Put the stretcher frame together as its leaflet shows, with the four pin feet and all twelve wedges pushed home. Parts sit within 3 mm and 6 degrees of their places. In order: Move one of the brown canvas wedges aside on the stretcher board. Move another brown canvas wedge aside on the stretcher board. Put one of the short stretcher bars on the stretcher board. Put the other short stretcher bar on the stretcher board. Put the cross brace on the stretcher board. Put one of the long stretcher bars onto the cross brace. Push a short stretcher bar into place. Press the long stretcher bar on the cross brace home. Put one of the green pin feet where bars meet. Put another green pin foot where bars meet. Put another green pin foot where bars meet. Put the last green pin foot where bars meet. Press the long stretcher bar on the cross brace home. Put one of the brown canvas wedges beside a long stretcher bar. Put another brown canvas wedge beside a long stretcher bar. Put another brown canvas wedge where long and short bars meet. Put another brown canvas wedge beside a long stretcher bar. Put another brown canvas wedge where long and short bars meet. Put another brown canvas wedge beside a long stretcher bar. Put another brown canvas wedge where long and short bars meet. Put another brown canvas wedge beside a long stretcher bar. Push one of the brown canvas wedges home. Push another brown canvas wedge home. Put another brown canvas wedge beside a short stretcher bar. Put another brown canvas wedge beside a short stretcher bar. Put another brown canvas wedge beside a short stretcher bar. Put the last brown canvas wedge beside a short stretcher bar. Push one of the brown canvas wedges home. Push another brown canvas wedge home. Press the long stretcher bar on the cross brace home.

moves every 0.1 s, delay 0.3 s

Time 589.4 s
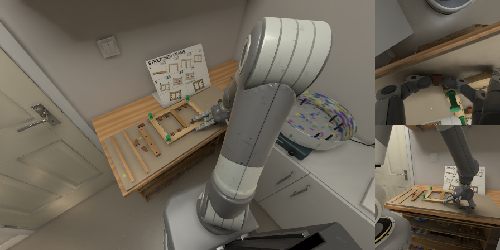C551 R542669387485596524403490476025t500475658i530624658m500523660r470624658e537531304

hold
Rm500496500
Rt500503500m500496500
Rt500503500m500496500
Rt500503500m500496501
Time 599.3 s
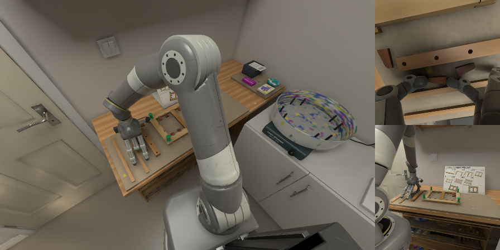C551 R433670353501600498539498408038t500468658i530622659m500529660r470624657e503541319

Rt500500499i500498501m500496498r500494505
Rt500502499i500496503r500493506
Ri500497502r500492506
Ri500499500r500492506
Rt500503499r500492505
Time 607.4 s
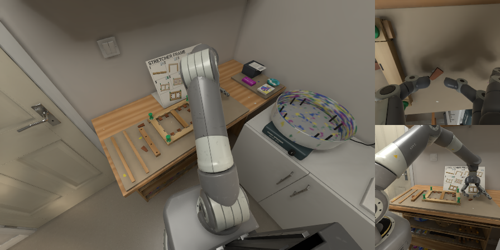C551 R538664428513598488589494544028t500473658i530624658m500523660r470625657e510562346

R501500501497515500500t500502500i500502498m500501500r500501499
R501499500498507500500m500502501
R501500500499502500500i500503497
hold
hold
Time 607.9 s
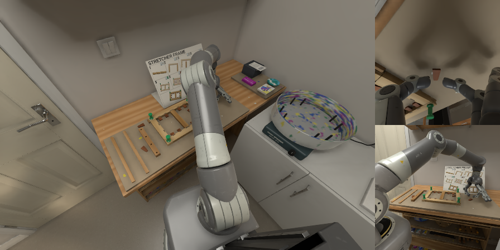C551 R538664429507596473599490490025t500473658i530623659m500521659r470623658e511574354

hold
R500503500500499500500
R499506500500498500500
R498511500500498500500
R499513500
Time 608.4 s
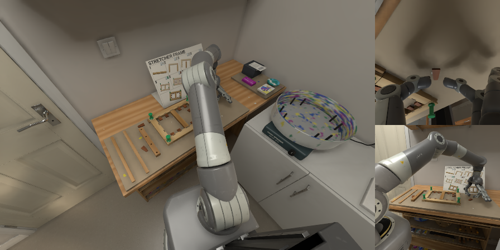C551 R538664429506596472599490488024t500475658i530622659m500522660r470625657e512575355

R500510500500499500500
R500504500
hold
R500500500
Rt500504500i500502498m500496500
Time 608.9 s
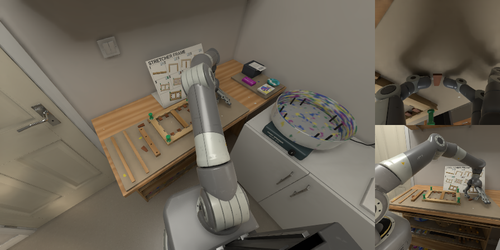C551 R538669429507596472599490491024t500475658i530622659m500522660r470624657e511577355

Rt500505500m500495500
Rm500495500
Rt500504500i500503497m500495500
Rt500503500m500495500
Rt500503500m500495500
Rt500500499m500498499
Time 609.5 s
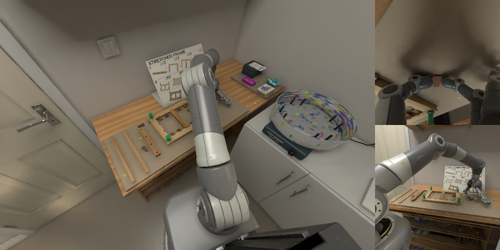C551 R538669429507596472599490491015t500479658i530621660m500517660r470624657e511577356

Rt500501498i500501499m500497497r500495505
Ri500498501r500493506
Rt500503499i500497502m500496498r500493506
Ri500498501r500494505
Ri500501499r500494504
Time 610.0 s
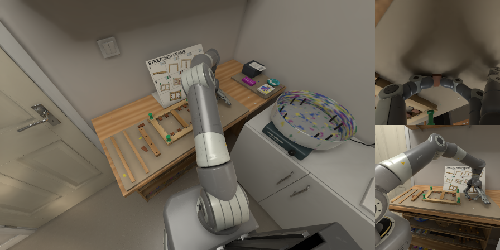C551 R538669429507596472599490491012t500480658i530620661m500515660r470624658e511577356

hold
hold
R498498498i500503498r500495503
R496495496501502500500
R490489491501504500500
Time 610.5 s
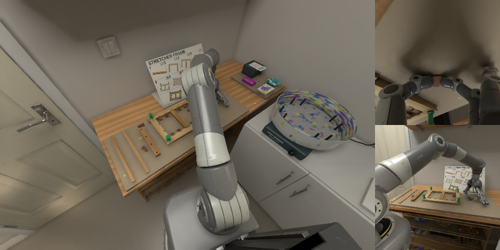C551 R538669429507596472599490491012t500480658i530612667m500515660r470612667e511577356

R483482485501506500500
R478476481501508500500
R476474478501509499500
R474474477501509499500
R472475476501509499500
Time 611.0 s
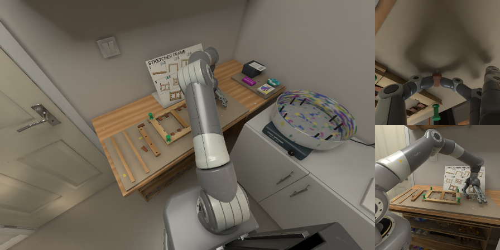C551 R532663424505596474598491484012t500480658i530615665m500515660r470608669e506568348

R470480474501511499500
R467487471501512499500
R464493468501513499500
R461497466501514499500
R461500466501514498500
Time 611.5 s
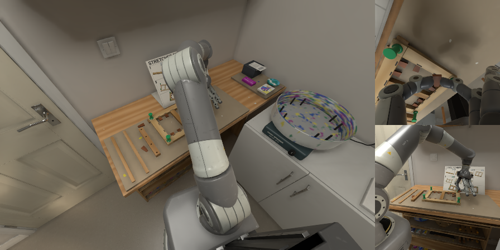C551 R519652412502597476594490467012t500480658i530615665m500515660r470608669e499556336

R463503468500514498500
R466508471500512499500
R469513474501511499500
R472516476501510499500
R474518477500509499500
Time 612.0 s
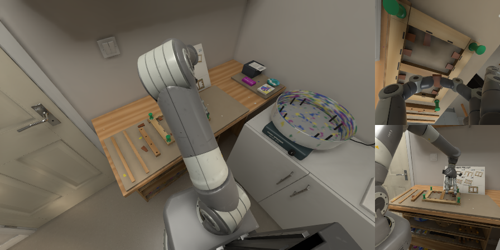C551 R498650394499598479582489443012t500480658i530615665m500515660r470608669e491545318

R476518479500509498500
R478517480501508498500
R482513484501506499500
R488509489500504500500
R494505495
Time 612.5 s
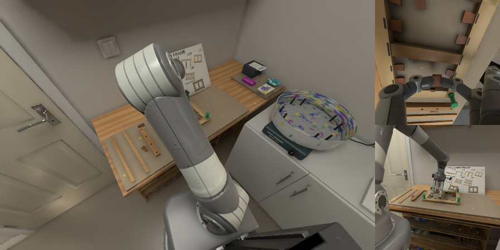C551 R483659381497598481569488428012t500480658i530615665m500515660r470608669e484544308

R497502498
hold
R500500500
hold
hold
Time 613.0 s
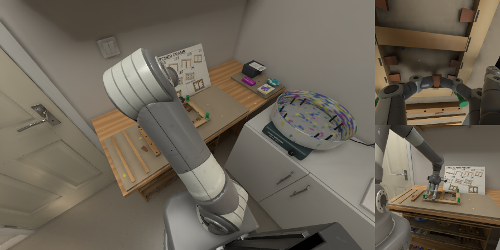C551 R477664376497598482564488424012t500480658i530615665m500515660r470608669e481544304

R499502499
R498505499
R497506498500499500500
R496506498
R496504497
R496502496
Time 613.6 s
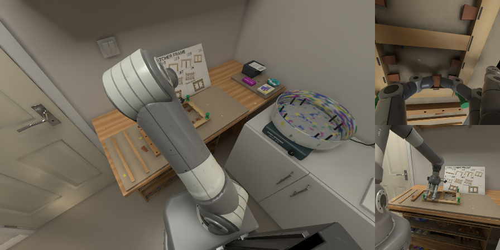C551 R476666375497598481564488424012t500480658i530615665m500515660r470608669e480544305

R497501496
R498501497
R499500498
R500500499
hold
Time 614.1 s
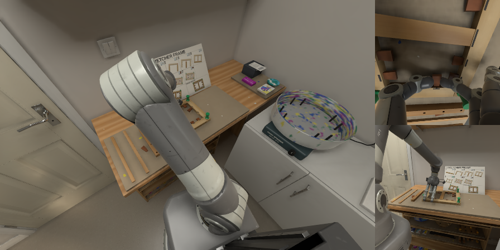C551 R474667373497598482564488424012t500480658i530615665m500515660r470608669e479545304

hold
R500499500t500502499m500497499
Rt500501500m500499500
R500498500t500499500m500501500
Rt500497500m500502500
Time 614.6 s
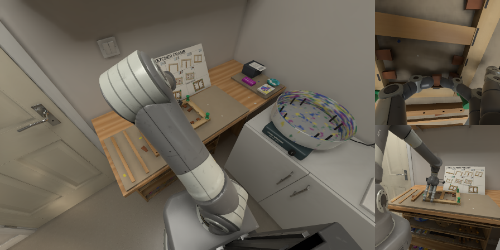C551 R474667373497598482564488424012t500480658i530615665m500515660r470608669e479544304

R499497499t500496500m500504500
R498494498t500496500i500504497m500507500r500507495
R496485495501499500500i500507494m500505500r500512492
R492478490502498500500i500506495r500512491
R484478482503497499500i500505496r500509493
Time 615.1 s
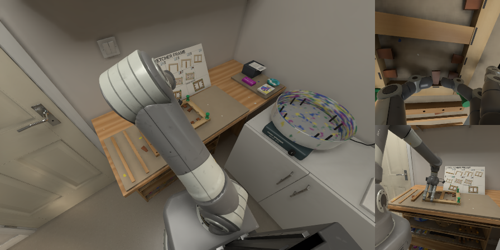C551 R474665373497598482564488424020t500477658i530616665m500519660r470609668e480544303

R476482474504496498500t500497500i500505496m500503500r500505495
R469490466505495498500t500488501i500504496m500511499r500504497
R466497462506494499500t500488500i500503497m500512500
R467505463505493499500i500503497m500509500e503494471
R470510467505494499500i500505496
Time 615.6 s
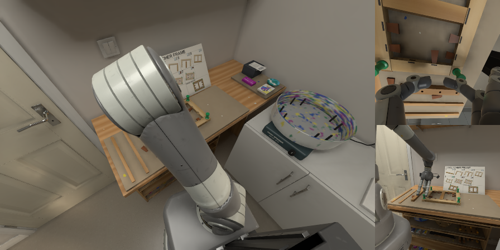C551 R463656361499599488569492428030t500472658i530622659m500526660r470624658e486536288

R474515473504495499500
R480517478503496500500i500503497
R486515485502498500500
R491510490502499500500
R495505495501499501500
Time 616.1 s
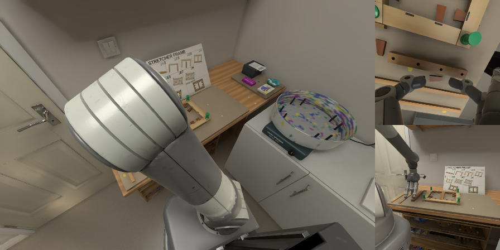C551 R449661346502600497576497435048t500463658i530625657m500534660r470625657e486534277

hold
R500500500
hold
hold
hold
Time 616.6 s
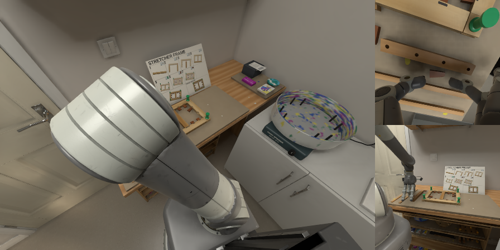C551 R446665342501600499577498436048t500463658i530625657m500534660r470625657e484535274

R500503500
R500506499
R501510499
R501512500
R500510500
R500505500
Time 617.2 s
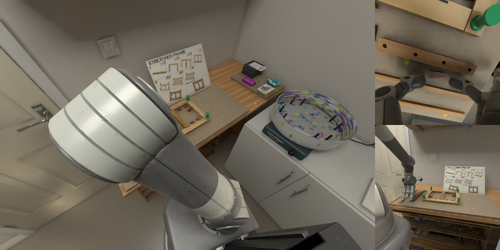C551 R445666342501600499577498436048t500463658i530625656m500534660r470625657e483536275

hold
R500500500
Rt500504500m500496500
Rt500505500m500495500
Rm500495500
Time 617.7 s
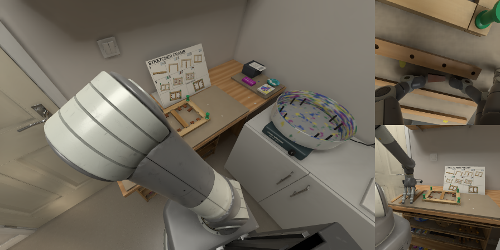C551 R446670342501600499577498436048t500463658i530625656m500535660r470625657e481537275

Rt500504500m500495500
Rt500506500m500495500
Rm500495500
Rt500504500m500495500
Rt500499499i500499501m500498499
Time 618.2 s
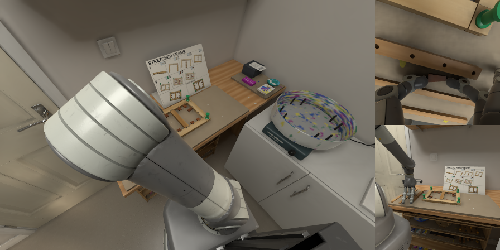C551 R446670342501600499577498436035t500469658i530625656m500527660r470625657e481537275

Rt500500499i500493506m500497498r500496503
Rr500494505
Rt500502499i500492506m500496499r500494505
Ri500492506r500498502
Ri500492506
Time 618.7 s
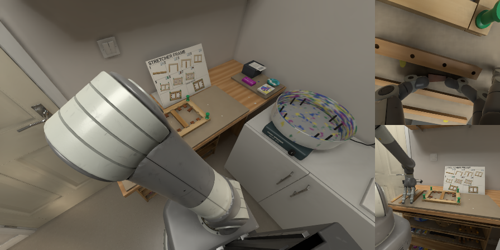C551 R446670342501600499577499436032t500470658i530620661m500525660r470618662e481537275

Ri500493505r500499500
R502498500500499500500
R505495499500497500500r500498502
R512486498500494500500i500496503r500494504
R518477496500492500500
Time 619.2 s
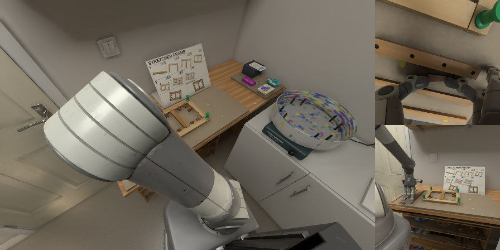C551 R446670341502600499577498436032t500470658i530612667m500525660r470615665e481537275

R523471495500490500500r500497502
R526469495500488500500r500498501
R529473498500485500500
R532478503500482499500
R537486511499477499500
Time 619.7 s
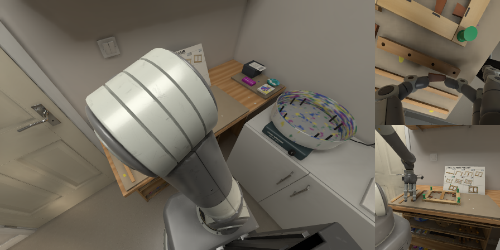C551 R455659340501600499586498448032t500470658i530609669m500525660r470610668e494531275

R541494517499472499500
R543498520500469499500
R544499521500468499500
R544500521500468499500
R543500522500468499500
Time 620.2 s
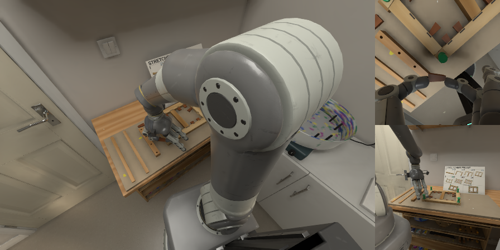C551 R474651345501600500599499489032t500470658i530608670m500525660r470608669e519525278

R542500521500469499500
R540500520501470500500
R537500519501472500500
R536500517500474499500
R534500517500475499500
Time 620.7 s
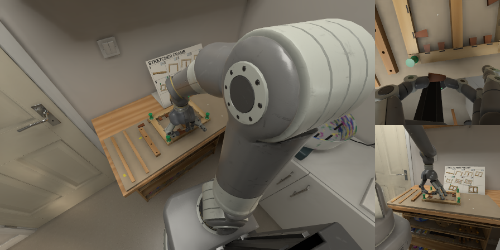C551 R498650356501600500588499548032t500470658i530608670m500525660r470608669e527525280

R533501517500475499500
R534500517500475499500e476504511
R534500517501475499500e481504514
R535500517501474500500
R536501518500473500500
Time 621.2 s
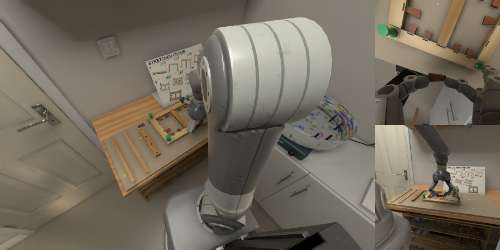C551 R517651366501600501554499584032t500470658i530608670m500525660r470608669e519526283

R534505520500474500500
R530509521500475499500
R522516521501479499500
R514524522501484500500
R509527522501487500500
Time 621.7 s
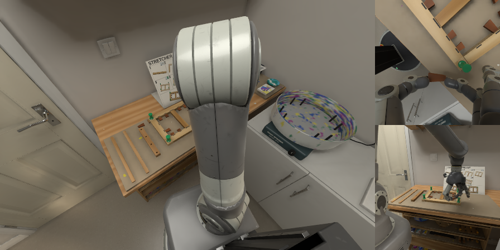C551 R536652376500600501507499600032t500470658i530608670m500525660r470608669e511529294

R506526520501488500500
R504520515501491500500
R502514510501495500500
R501507505501497500500
R500502502
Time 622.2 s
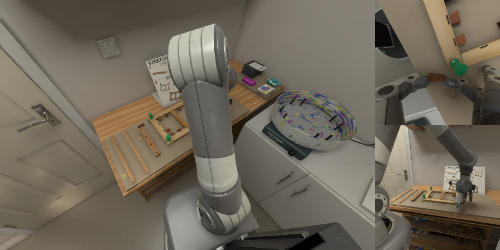C551 R542665387499600500478499598032t500470658i530608670m500525660r470608669e507537314

R500500500
hold
hold
R500502500
R500504500
R500505499
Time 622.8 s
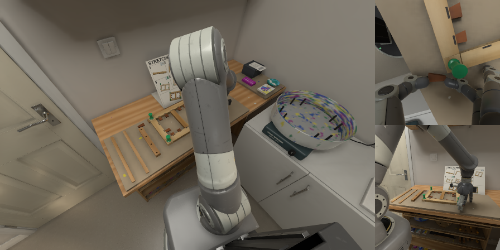C551 R543668390499600501474499597032t500470658i530608670m500525660r470608669e508540318

R500505499
R500504499500501499500t500502500i500500499m500496498
hold
Ri500498501
hold
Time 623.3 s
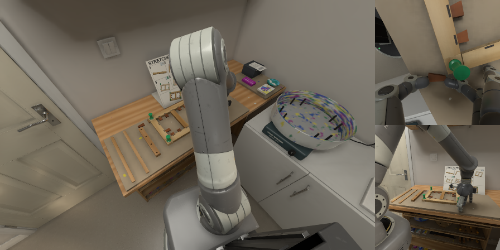C551 R543670390499600502475497597032t500470658i530610669m500525660r470609668e507540319

R500500500500500500500
hold
hold
hold
Rt500502499m500497499
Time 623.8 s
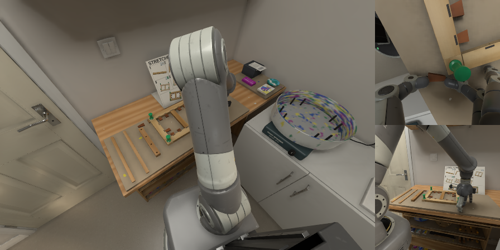C551 R543670389499600504475496597032t500470658i530610668m500525660r470609668e508539318

Rt500501500i500499500m500499500
R500501500498500500500t500499500i500501500m500501500r500499500
Rt500498500i500501500m500502500r500500501
Rt500496500i500499500m500504500r500500501
Rt500495500i500500499m500505500r500499500
R500502501t500494500i500504497m500508500r500502498
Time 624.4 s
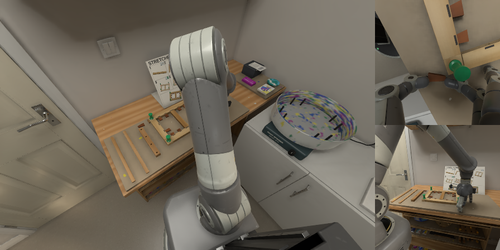C551 R543670389499600503475497597032t500470658i530611668m500525660r470610668e508540318

Rt500496500i500511492r500510492
Ri500512491r500514489
R500499500499502500500i500510492r500513490
R500497500499505501500i500505496r500506495
R500494499500514502500
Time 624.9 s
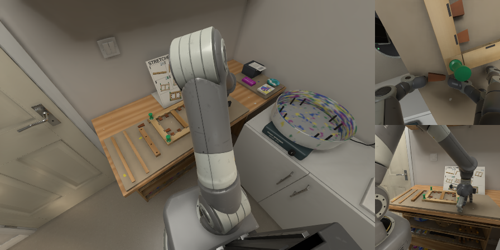C551 R543670389499600503475497597046t500464658i530615664m500533660r470614666e508540319

R501490499501524504500
R500488497502532506500r500502498
R500489497503538507500t500502500m500497500r500502498
R500493497504541506500t500510500m500489500e493496488
R500497496505542505500t500511500m500489500e490496488
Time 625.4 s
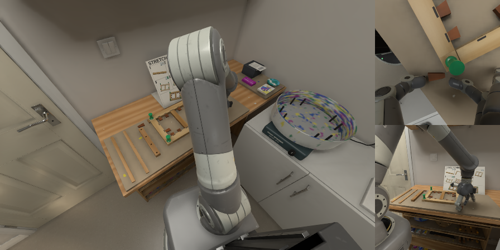C551 R543667389496600504503497600048t500463658i530625657m500535660r470622659e507539316

R499499496506542505500t500507500m500495500e488496486
R500500496507542504500t500504500m500496500
R499501497507539502500m500498500
R499501498506535501500t500502499
R499500498505525501500t500500499i500498502m500497499r500502498
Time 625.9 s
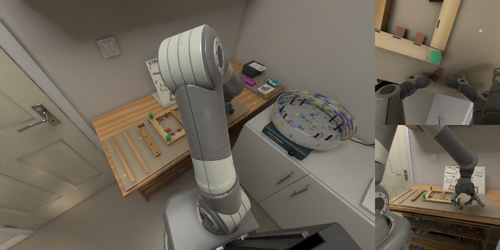C551 R543664388493598517568493573030t500472658i530625657m500525660r470622660e503537311

R499500498503515500500t500501499i500500499m500499500r500503497
R500500499501507500500i500499501m500498499r500503498
R500500500t500501500i500501499m500501500r500505496
Rr500503497
R500500500500500499500
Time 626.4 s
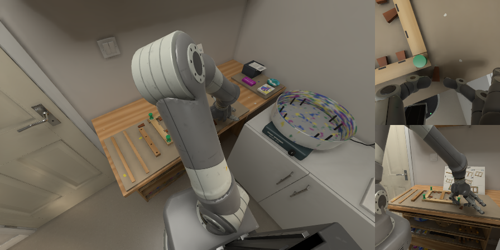C551 R543664387502596528597491524025t500474658i530623658m500522660r470621660e494537305

Rr500501499
R500500500500500500500r500503497
hold
hold
R499503500
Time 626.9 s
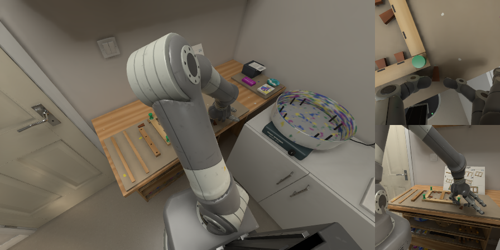C551 R543664387504596528597490522025t500475658i530624657m500522660r470622659e493538304

R499506500
R500510500
R500512500500499500500
R500510500
R500505500
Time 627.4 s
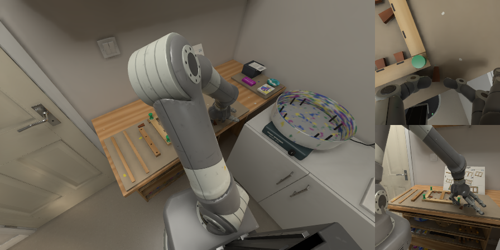C551 R543665387503596528597490522025t500475658i530624657m500523660r470622659e493538305

hold
hold
Rt500504500m500496500r500503497
Rt500505500
Rm500496500
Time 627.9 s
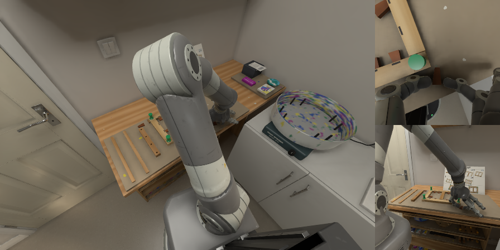C551 R542669387503596528597490523025t500475658i530624657m500523660r470622659e494539308

Rt500504500m500496500r500503497
Rt500503500m500496500
Rt500503500m500496501
Rt500504500m500496501
Rt500500499i500499501m500498499r500503497
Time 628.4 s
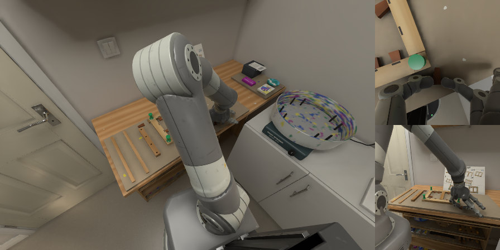C551 R542669387503596528597490523014t500480658i530624657m500517660r470621660e494539308

Rt500500498i500493506m500497497r500499500
Rt500503498m500494496r500498502
Ri500492506m500495498r500498502
Ri500493505r500499500
Ri500493505
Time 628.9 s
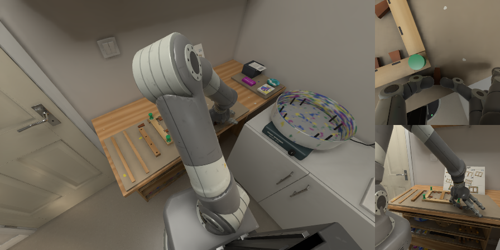C551 R542669387503596528597490523012t500480658i530621660m500515660r470618663e494539308

Ri500494504r500498501
R500498499500499500500i500495503r500494504
R500494497500498500500
R499485492500495500500r500494504e504491483
R496476487500491500500
